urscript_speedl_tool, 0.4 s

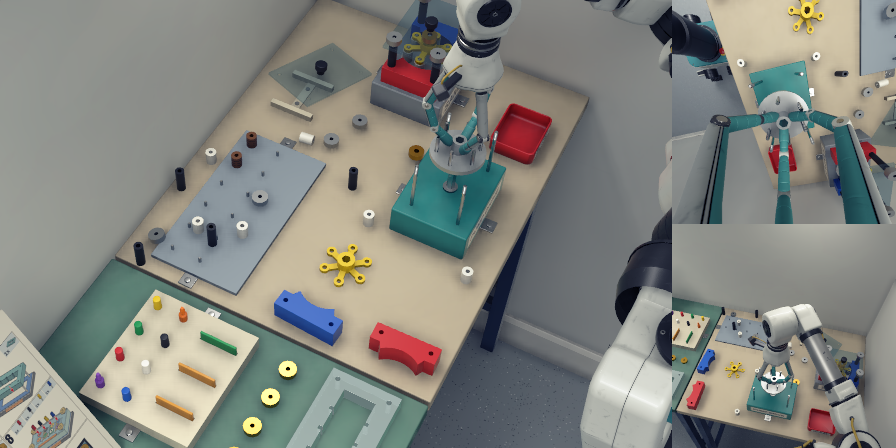R 236 1279 1136, 0 100 0, -34 0 94, 16, tips 0 -15 198, 12 7 199, -12 7 199. Base. Camera 1439, 3 80 60, 100 -4 0

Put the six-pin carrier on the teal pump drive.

speedl(in_tool([0.003, 0.002, 0.027, -0.06, 0.00, 0.00]), a=5)
rq_move(254)
set_thumb([0.000, 0.000, 0.000])
set_index([0.000, 0.000, 0.000])
set_middle([0.000, 0.000, 0.000])
set_base([0.000, 0.000, 0.000])
